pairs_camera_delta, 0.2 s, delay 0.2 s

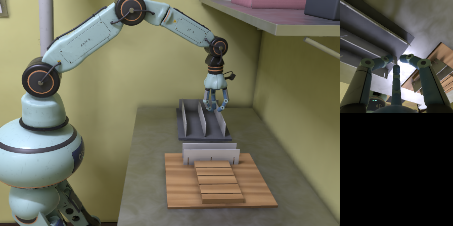R 184 -21 1263, 5 92 38, 4 38 -92, 19, tips 0 -18 147, 15 9 146, -15 9 147. Base. Camera 596, 2 -92 -39

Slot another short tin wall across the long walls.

position x=+0 y=+44 z=-104 rotation rx=+0.1 ry=-0.8 rz=+1.9 grip=-1 thumb thumb_x=+0 thumb_y=+0 thumb_z=+0 index index_x=+0 index_y=+0 index_z=+0 middle middle_x=+0 middle_y=+0 middle_z=+0 | base forward=+0 left=+0 turn_left=+0.0
